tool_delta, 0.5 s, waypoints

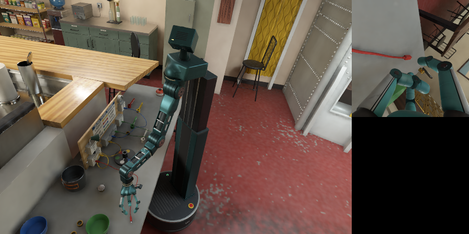R -165 1225 659, 20 66 -73, 18 -75 -63, 39, tips 0 29 106, 24 14 152, -24 14 152. Base. Camera 1269, 5 61 79, 100 -8 0

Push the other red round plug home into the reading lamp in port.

R498482536500499501499t500500500i500500500m501499499 B500500500
